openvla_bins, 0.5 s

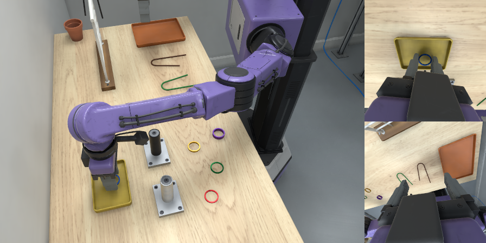R -117 -354 974, 0 66 75, -8 -75 66, 94. L -173 139 758, 0 66 75, -8 -75 66, 34. Base. Camera 691, 0 -66 -75

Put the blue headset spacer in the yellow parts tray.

128 128 128 128 128 128 255 128 131 132 128 128 128 0 128 128 128
